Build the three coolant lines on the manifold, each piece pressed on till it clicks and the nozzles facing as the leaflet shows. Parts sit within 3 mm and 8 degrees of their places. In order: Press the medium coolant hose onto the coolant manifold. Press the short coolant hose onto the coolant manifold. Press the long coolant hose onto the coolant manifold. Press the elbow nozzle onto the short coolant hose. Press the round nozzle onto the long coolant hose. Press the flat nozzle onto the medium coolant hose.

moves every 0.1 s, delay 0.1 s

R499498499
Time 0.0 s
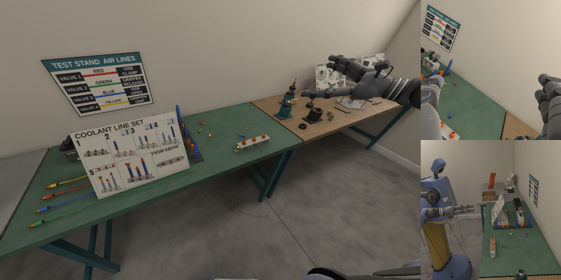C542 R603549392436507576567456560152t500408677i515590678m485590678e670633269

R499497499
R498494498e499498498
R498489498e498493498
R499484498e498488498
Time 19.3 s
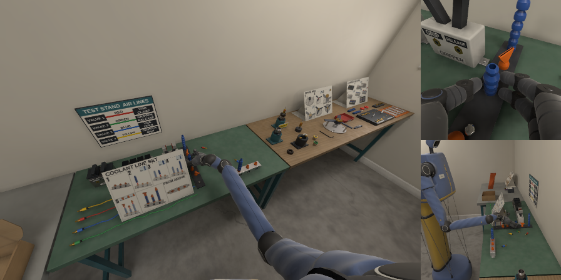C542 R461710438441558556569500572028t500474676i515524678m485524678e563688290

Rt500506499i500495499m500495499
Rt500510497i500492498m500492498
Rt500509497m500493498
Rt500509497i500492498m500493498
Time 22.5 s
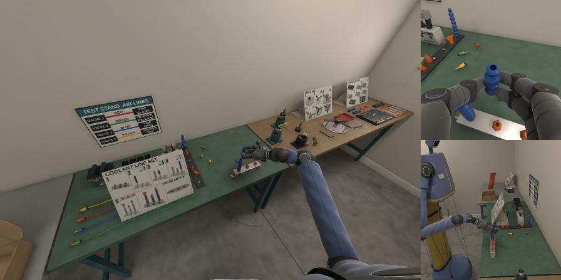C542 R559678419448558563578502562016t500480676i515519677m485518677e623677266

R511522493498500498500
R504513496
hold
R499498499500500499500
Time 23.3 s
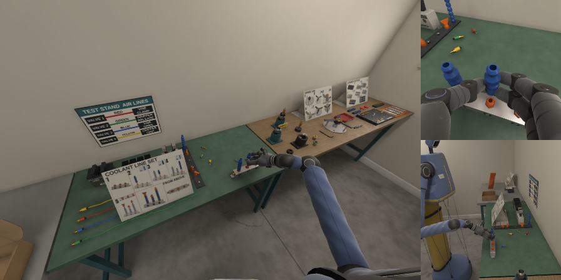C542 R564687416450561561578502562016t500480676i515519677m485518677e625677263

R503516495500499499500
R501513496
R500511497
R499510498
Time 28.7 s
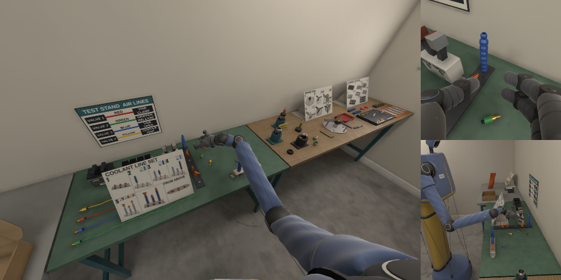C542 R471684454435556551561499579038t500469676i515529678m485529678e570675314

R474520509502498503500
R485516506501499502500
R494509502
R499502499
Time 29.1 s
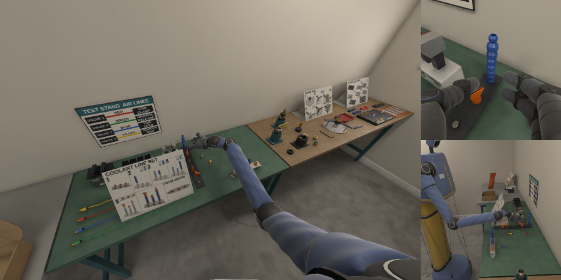C542 R461692458431553550559500581038t500469676i515529678m485529678e564675315

hold
hold
R491506505501501500500
R482513511
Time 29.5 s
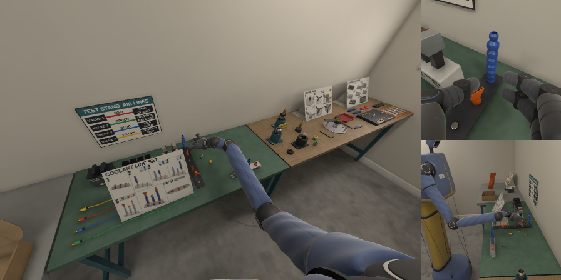C542 R461693459431552550559500581038t500469676i515529678m485529678e563675316

R479515513
R480514512t500502500i500498500m500499500
R483512510t500504499i500497499m500498499
R485511509t500502500i500497500m500498500
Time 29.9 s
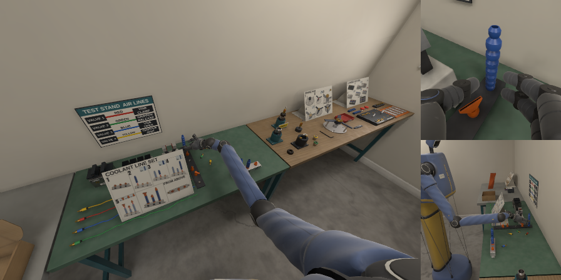C542 R452700465431552551559500581036t500470676i515529678m485529678e556672320

R487510508t500504501i500496501m500496501
R488508507t500503501i500496501m500497501
R493505504t500501500i500499500m500500501
R497501500t500507498i500494498m500494499
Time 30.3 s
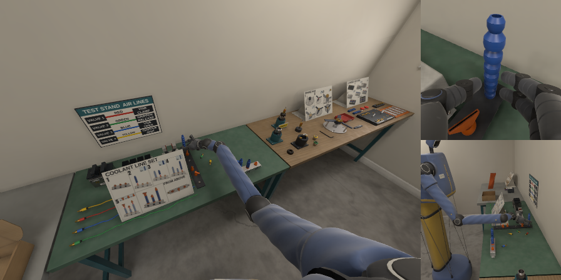C542 R447704469431552551559500581028t500474677i515525678m485525678e552670323

Rt500501500i500499500m500498500
Rt500503500i500496500m500496500
Rt500503501i500496501m500495500
Ri500495500
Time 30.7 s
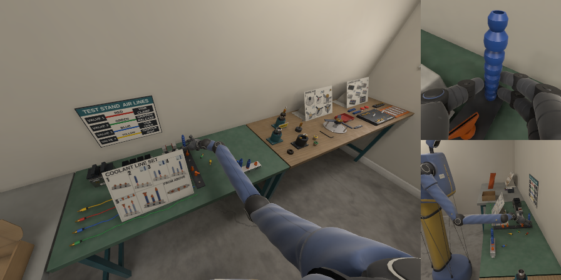C542 R447705469431552551559500580022t500477676i515522678m485522678e552670323

Rt500499500i500500499m500495500
Rt500504498i500496498m500498499
Rt500512496i500491497m500493497
Rt500519493i500486496m500488495
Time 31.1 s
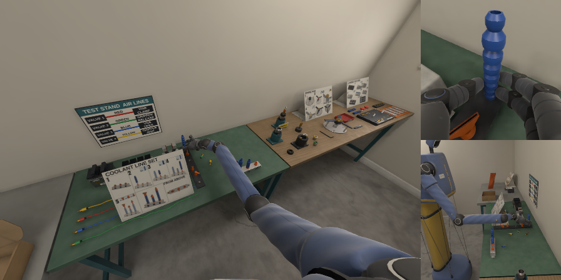C542 R447705469431552551559500580019t500478676i515520678m485519678e552670323

Rt500520492i500485495m500486495
Ri500484494
Rm500486495
hold
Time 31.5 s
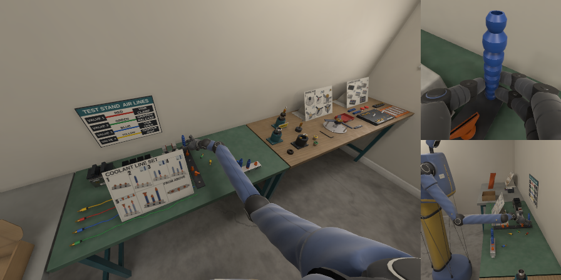C542 R447705469431552551559500580016t500480676i515519678m485518678e552670323

hold
R499486499
R500473499e504496506
R505468498501501500500e508497505
R514470495
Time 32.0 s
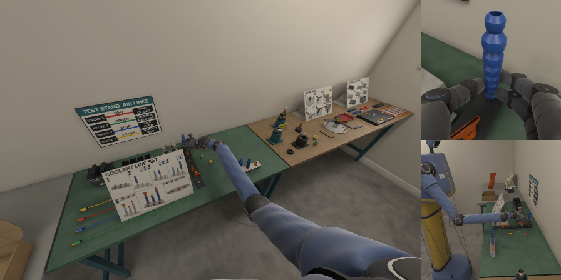C542 R447697469432552551560500580016t500480676i515519678m485518678e554670323

R528476492500502501500
R540482490499502501500
R546485488499502501500
R548486488500503502500
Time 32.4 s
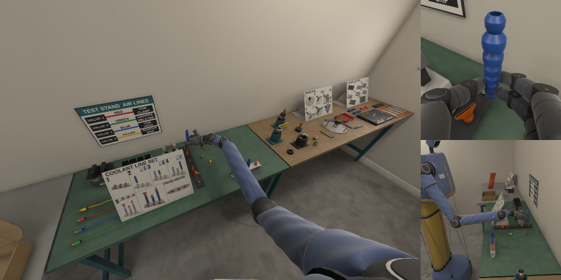C542 R462688465433552554563500578016t500480676i515519678m485518678e564674318

R547488486500503502500
R547490486500502501500
R548491486500501501500e533503486
R548492485500501501500e534502485
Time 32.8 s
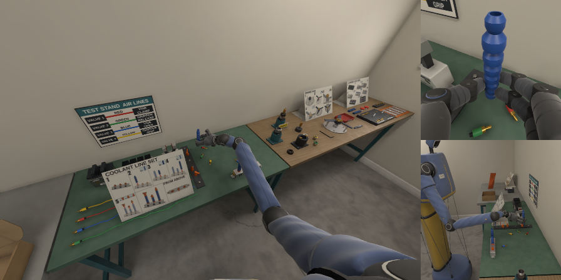C542 R483684459435550556566501575016t500480676i515519678m485518678e577677309

R549493484500502501500e533502484
R548494483
R547495482500501500500
R548495483500501501500
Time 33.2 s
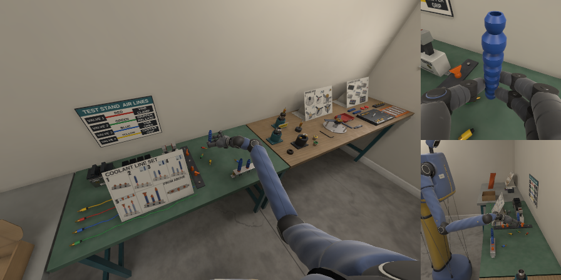C542 R505681453436549558568502573016t500480676i515519678m485518678e591679301

R548496482500501501500
R548496482500502500500
R546496481500502500500
R547496481500502500500
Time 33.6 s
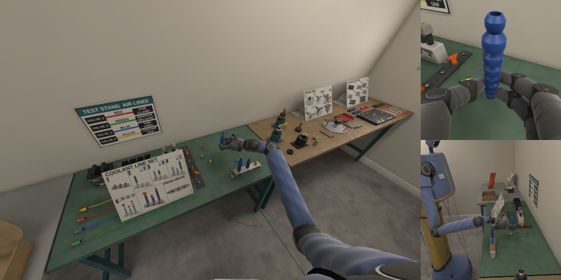C542 R526680445437549560570502571016t500480676i515519678m485518678e604679291

R547496481499502499500
R546496480499502499500
R545496479499502499500
R546496479499503499500
